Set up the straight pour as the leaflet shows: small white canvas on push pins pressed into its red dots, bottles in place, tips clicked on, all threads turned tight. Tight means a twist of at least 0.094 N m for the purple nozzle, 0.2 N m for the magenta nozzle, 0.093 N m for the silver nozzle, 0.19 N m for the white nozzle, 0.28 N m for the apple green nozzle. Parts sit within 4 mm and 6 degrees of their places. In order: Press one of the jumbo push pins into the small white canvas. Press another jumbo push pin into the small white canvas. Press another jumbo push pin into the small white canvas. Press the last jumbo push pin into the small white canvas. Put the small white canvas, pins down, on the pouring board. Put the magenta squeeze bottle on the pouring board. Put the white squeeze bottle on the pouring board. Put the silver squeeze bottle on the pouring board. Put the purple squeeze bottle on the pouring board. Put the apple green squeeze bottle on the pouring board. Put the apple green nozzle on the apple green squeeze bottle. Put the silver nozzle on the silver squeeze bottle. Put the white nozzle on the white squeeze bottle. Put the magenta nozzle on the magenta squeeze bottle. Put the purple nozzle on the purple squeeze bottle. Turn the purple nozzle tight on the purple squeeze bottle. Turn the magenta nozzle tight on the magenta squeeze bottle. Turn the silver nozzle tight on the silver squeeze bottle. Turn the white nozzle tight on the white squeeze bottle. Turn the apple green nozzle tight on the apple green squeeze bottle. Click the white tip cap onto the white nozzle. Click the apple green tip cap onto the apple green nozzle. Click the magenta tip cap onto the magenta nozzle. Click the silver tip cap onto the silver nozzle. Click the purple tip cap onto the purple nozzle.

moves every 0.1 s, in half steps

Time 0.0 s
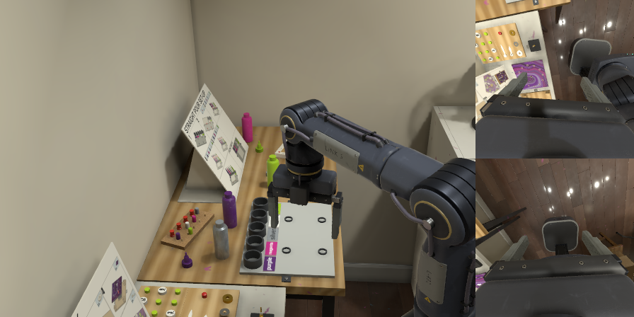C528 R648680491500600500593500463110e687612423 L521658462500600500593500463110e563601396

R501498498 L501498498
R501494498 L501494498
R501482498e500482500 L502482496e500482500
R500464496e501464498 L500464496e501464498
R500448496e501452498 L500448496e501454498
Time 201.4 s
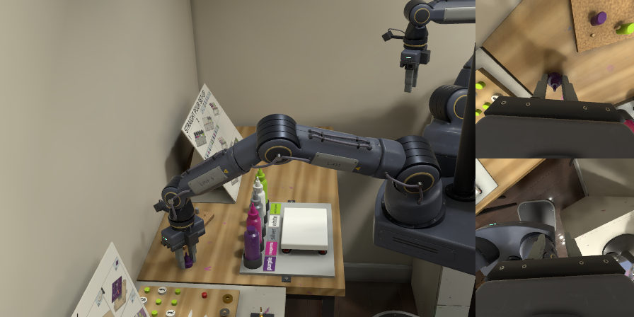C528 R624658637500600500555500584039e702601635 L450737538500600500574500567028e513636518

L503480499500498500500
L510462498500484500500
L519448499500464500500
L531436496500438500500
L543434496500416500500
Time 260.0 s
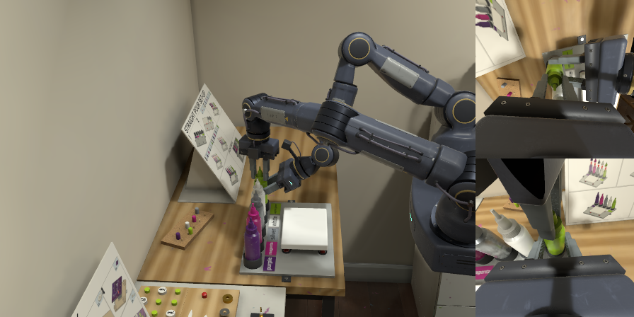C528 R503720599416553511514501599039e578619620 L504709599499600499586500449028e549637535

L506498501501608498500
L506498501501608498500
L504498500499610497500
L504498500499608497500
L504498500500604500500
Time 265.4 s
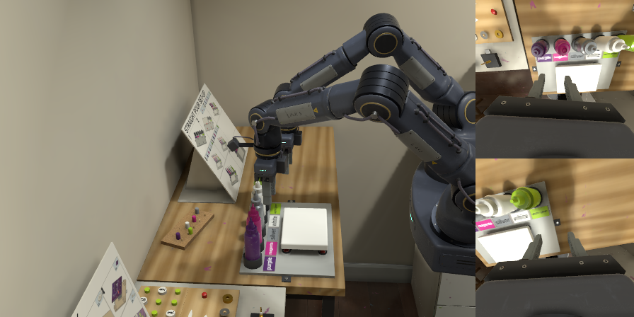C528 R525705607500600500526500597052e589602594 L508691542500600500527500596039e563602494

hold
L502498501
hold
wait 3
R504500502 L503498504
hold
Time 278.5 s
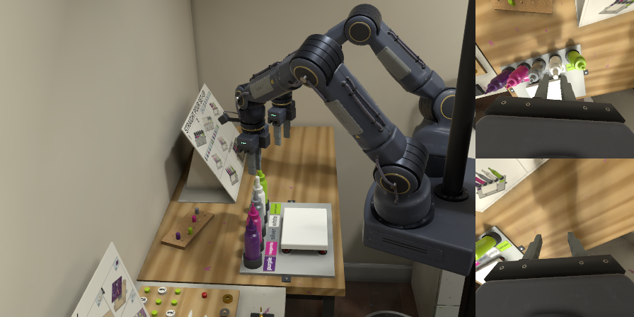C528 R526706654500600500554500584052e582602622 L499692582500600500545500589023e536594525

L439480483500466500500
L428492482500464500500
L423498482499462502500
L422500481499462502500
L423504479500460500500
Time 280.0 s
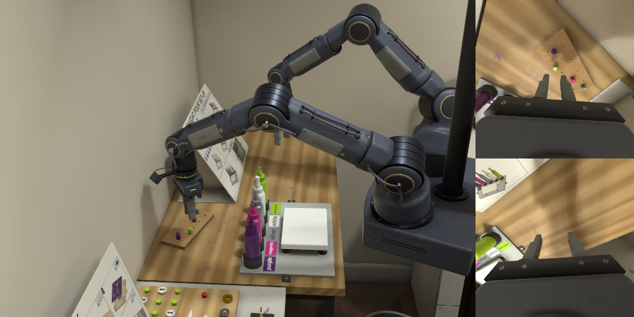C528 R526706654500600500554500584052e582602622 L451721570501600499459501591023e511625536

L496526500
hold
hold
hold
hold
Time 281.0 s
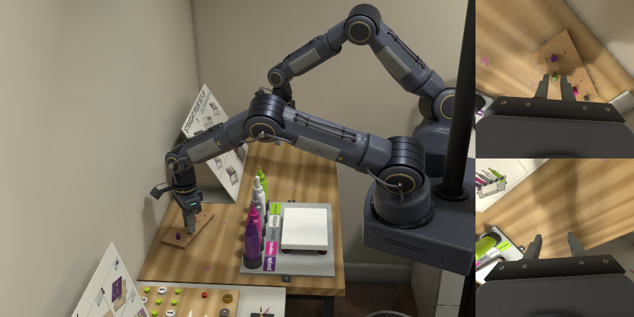C528 R526706654500600500554500584052e582602622 L450731570500600500457500590023e508631537

L503518499
hold
hold
hold
L504498502500500500477
hold
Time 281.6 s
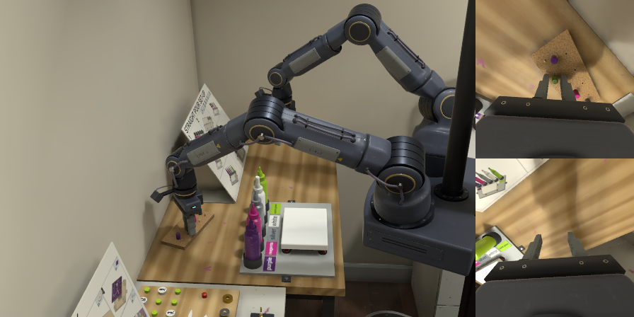C528 R526706654500600500554500584052e582602622 L451733570500600500457500590023e508632537

hold
L503498499
hold
hold
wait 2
L502490501
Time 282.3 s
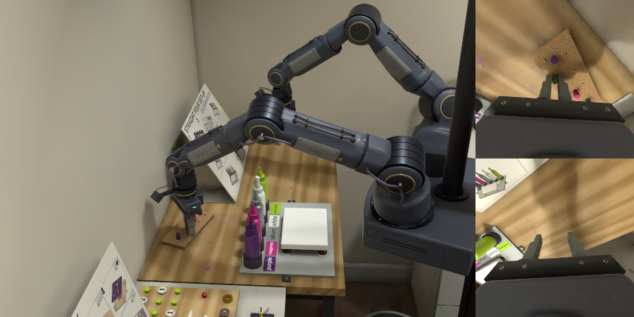C528 R526706654500600500554500584052e582602622 L451734570500600500457500590012e508632537

L504480502
L516462508500504500500
L531450514500510500500
L554440526500516500500
L572438538500522500500
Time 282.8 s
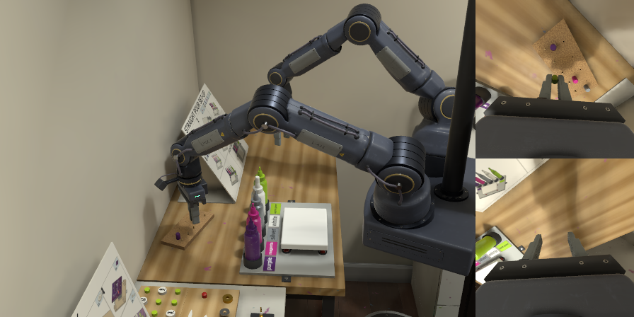C528 R526706654500600500554500584052e582602622 L456724573500600501463500593012e512623536

L585436545500526500500
L590436548500528500500e539440498
L593436547500528500500
L593436547498528499500
L592436549498528499500
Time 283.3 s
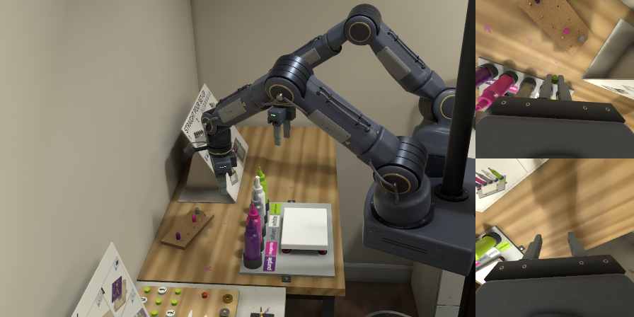C528 R526706654500600500554500584052e582602622 L478708585500600500486500599012e523607536

L594436550501528498500
L591440546501526498500
L588442544500526500500
L572458538500522500500
L555478529500518500500
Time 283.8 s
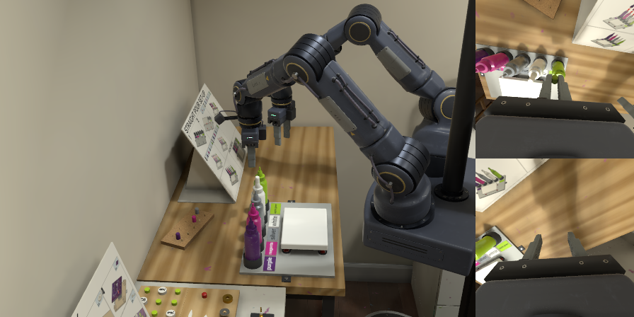C528 R526706654500600500554500584052e582602622 L500694597499600501509500600012e534596537

L533496515499510497500
L517504507
L506506501
hold
hold
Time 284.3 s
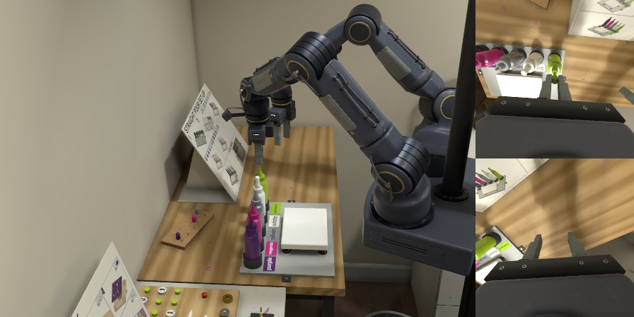C528 R526706654500600500554500584052e582602622 L504694599501600500513500599012e534596538

hold
L502506501
L502514501
L503520499
L501524498
L501524498
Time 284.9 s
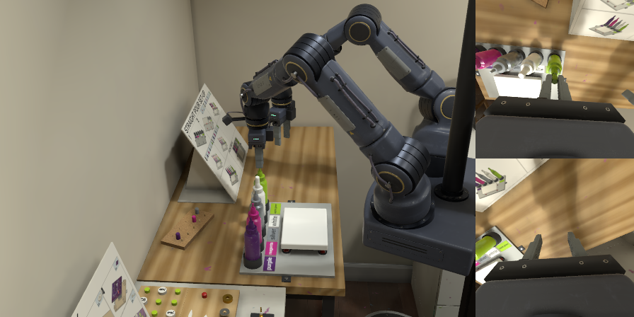C528 R526706654500600500554500584052e582602622 L504698599501600500513500599012e533597539

L503522499
L503518499
L503514499
L503512499
L503506499500500500500
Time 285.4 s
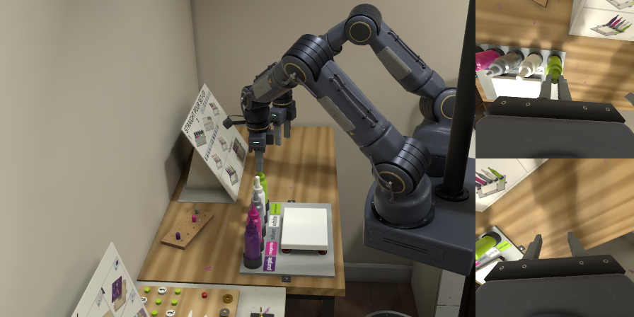C528 R526706654500600500554500584052e582602623 L504700599500600500513500599012e532598540

L503498499
L501490498
L503484499
L503482499e498498492
hold
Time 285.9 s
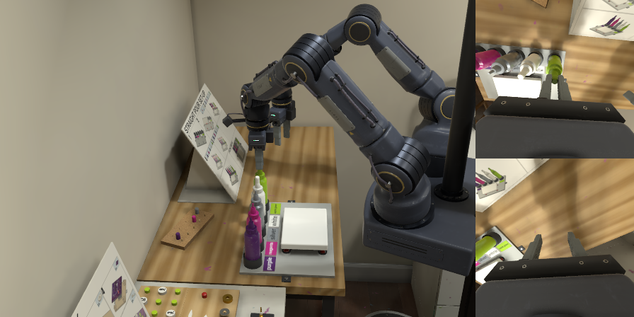C528 R526706654500600500554500584052e582602622 L504698599500600500514500599012e533597539

hold
L502498501
hold
hold
L503502499
L503508499
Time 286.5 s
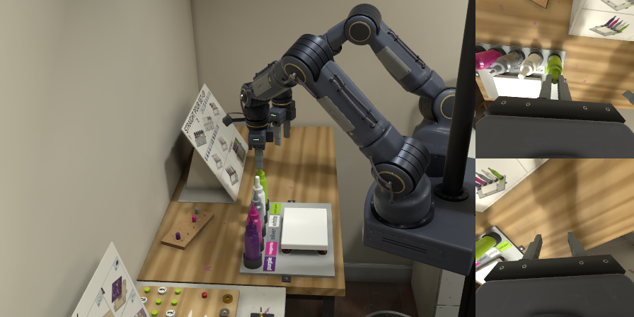C528 R526706654500600500554500584052e582602623 L504698599500600500513500599012e532598539

L503510499
L503508499500500500511
L502504501
hold
hold
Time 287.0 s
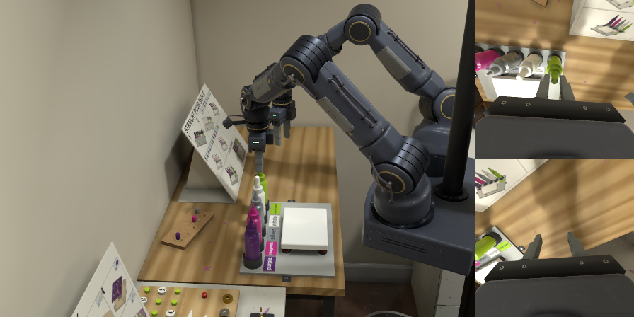C528 R526706654500600500554500584052e582602623 L504700599501600500513500599020e532598540

L501500498
hold
hold
hold
L503490499
L502478501
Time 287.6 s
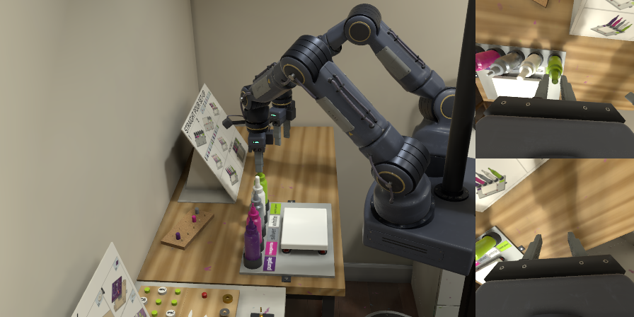C528 R526706654500600500554500584052e582602623 L504700599501600500513500599023e532598539

L498462499
L488452496500502500500
L467454489500504500500
L443462483500504500500
L417480477500506500500
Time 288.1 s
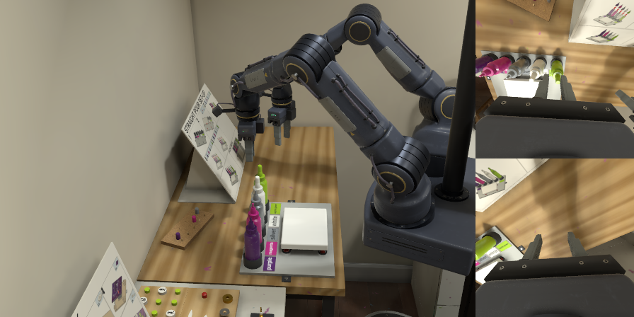C528 R526706654500600500554500584052e582602623 L495689597500600501516499599023e533597536

L402492475499506502500
L399504473499506502500
L401512473499506502500
L411530476
L423550479502504501500
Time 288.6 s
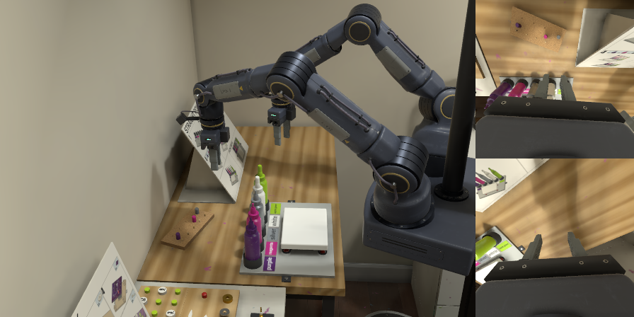C528 R526706654500600500554500584052e582602622 L470693590500600500521500598023e523606537

L435572481502504501500
L445586484501504503500
L450590487499504502500
L452590488499504502500
L460582490501504503500e466572509
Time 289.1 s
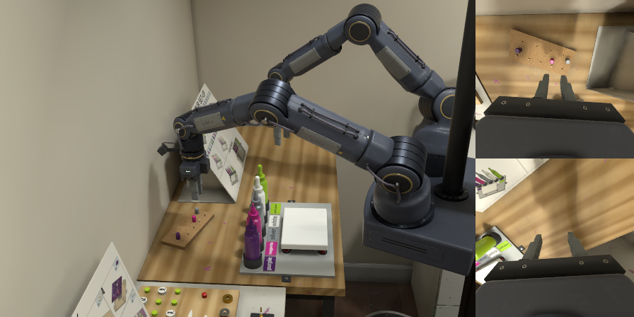C528 R526706654500600500554500584052e582602622 L456714586500600500524500597023e512623541

L472566492
L485546494
L495526497
L502510501
hold
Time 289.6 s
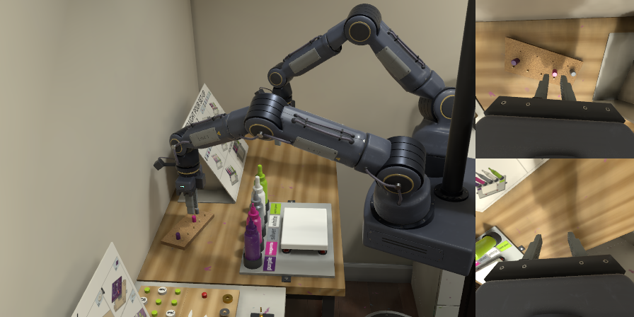C528 R526706654500600500554500584052e582602622 L452725585499600501525500597023e509632541

hold
hold
L503508499
L503520499498500499500
L503532499
L503534499
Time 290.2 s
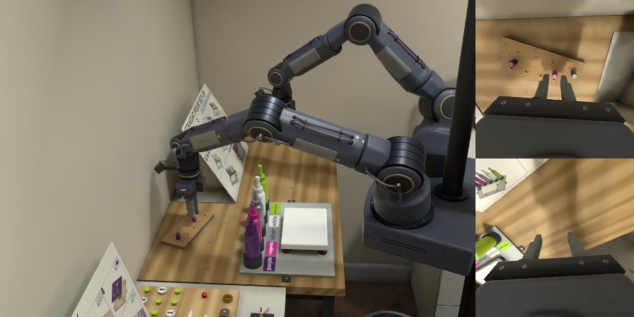C528 R526706654500600500554500584052e582602622 L452729585500600500525500597023e508634543

L501528498500500500500
L503518499
hold
hold
hold
L502498501500500500477
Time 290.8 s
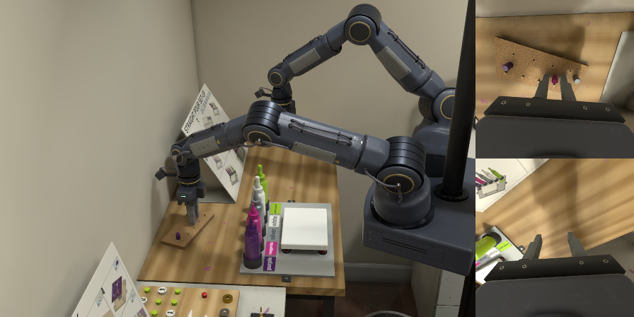C528 R526706654500600500554500584052e582602622 L452733585500600500525500597023e507637543

L502500501
hold
hold
hold
hold
